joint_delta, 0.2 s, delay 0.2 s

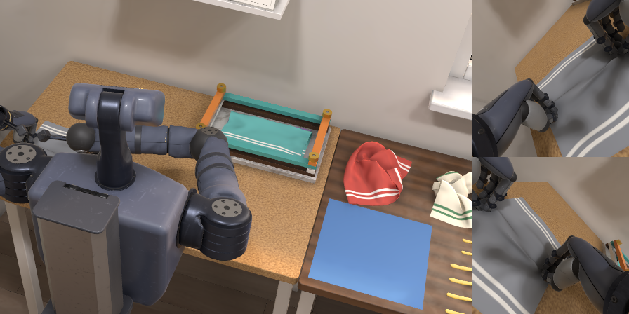R joints 77 -19 -94 90 -141 94 -86, 393 236 795, 3 0 -100, 98 21 3, 0, tips 16 29 123, 22 42 123, 5 42 123, -13 47 122, -28 49 110. L joints 85 105 -101 125 74 -37 11, 395 423 794, 4 0 -100, -97 24 -4, 0, tips 15 -34 122, 20 -42 122, 5 -42 123, -13 -47 122, -28 -49 110. Torso joints 559. Base. Camera -839 -427 2144, 71 15 -69, 28 -96 8

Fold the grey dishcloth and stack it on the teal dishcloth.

R501499500501501501501500t502531488i496487493m500496497r500500500l500500500 L500499500500498502502500t504473489i498512494m500504498r500500500l500500500 B500500500
